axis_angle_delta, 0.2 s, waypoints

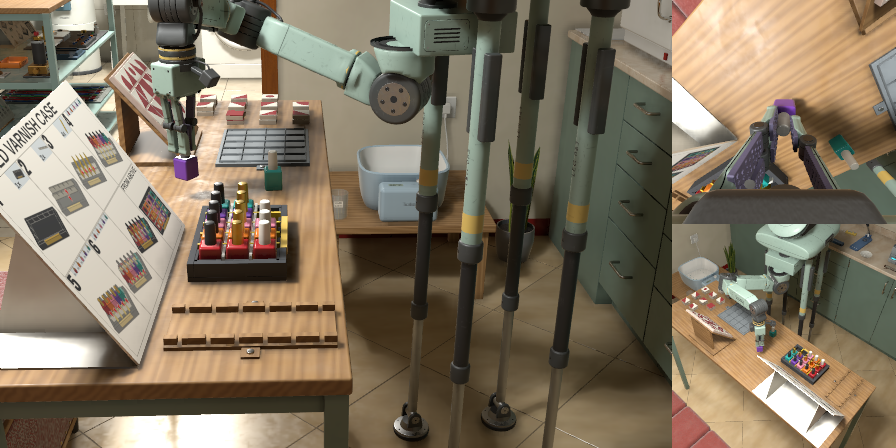R 681 164 106, -1 0 -100, -73 -68 0, 15. Base. Camera 737 1594 562, -21 -89 -40, -97 23 1

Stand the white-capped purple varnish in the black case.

position: -1.2 2.3 3.9; rotation: -0.07 0.03 1.00 3.8; gripper: 0.7
base: 0.0 0.0 0.0
